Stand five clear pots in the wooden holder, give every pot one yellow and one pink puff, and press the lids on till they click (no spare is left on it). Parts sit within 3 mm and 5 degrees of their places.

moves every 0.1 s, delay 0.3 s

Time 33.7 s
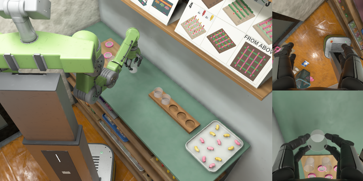C551 R498805548499600500422499437038t519473646i518527646m482527646r482472646e460762485 L304816525500600500600500497126t518574647i518426647m482426647r482574647e345776465

R547491446
R542491442
R539491440
R538491439
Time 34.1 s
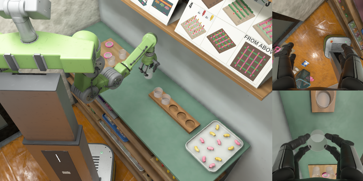C551 R521802529499600500422500437038t519473646i518527646m482527646r482472646e466758479 L304816525500600500600500497126t518574647i518426647m482426647r482574647e345776465

R537491439
R535492441
R532493446
R526497457
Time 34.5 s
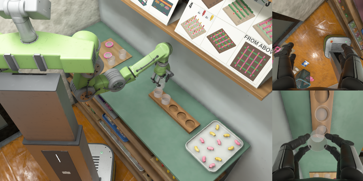C551 R538798504500600501422500437038t519473646i518527646m482527646r482472646e471755473 L304816525500600500600500497126t518574647i518426647m482426647r482574647e345776465

R520505468
R512523479
R506537488
R502538494
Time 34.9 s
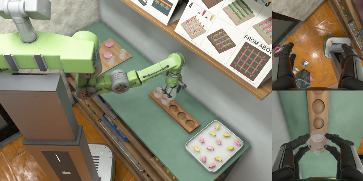C551 R550797484499600500422500437038t519473646i518527646m482527646r482472646e478752468 L304816525500600500600500497126t518574647i518426647m482426647r482574647e345776465

R501529498
R500515500
hold
hold
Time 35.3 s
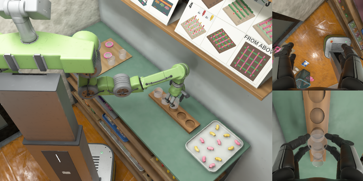C551 R553811479499600500422499437038t519473646i518527646m482527646r482472646e478760467 L304816525500600500600500497126t518574647i518426647m482426647r482574647e345776465

hold
hold
R499500500
R499501499
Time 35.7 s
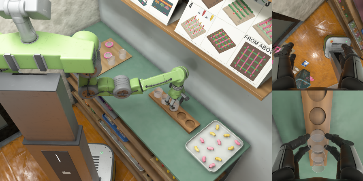C551 R553813479500600500422500437038t519473646i518527646m482527646r482472646e478761467 L304816525500600500600500497126t518574647i518426647m482426647r482574647e345776465

R499503499
R499504499
R499505500
R499505500
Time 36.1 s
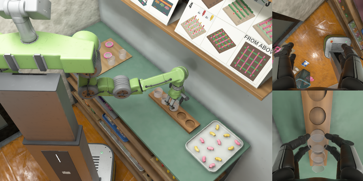C551 R553814479500600500422500437038t519473646i518527646m482527646r482472646e477761467 L304816525500600500600500497126t518574647i518426647m482426647r482574647e345776465

R500506499
R500506499
R499507499
R499505500
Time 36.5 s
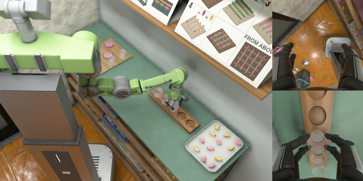C551 R553816479500600500422500437038t519473646i518527646m482527646r482472646e477762467 L304816525500600500600500497126t518574647i518426647m482426647r482574647e345776465

hold
hold
hold
Rt500505499i500492498m500492498r500508498
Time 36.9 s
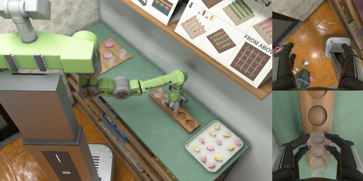C551 R553818479500600500422500437038t519473646i518527646m482527646r482472646e477763467 L304816525500600500600500497126t518574647i518426647m482426647r482574647e345776465

Rt500499500i500499500m500499500r500501500
Ri500501500m500501500r500499500
Rt500498500i500501500m500501500r500499500
Rt500498500i500502500m500502500r500498500
Rt500497500i500503500m500503500r500497500
Rt500496500i500505500m500505500r500495500
Rt499496500r500496500
hold
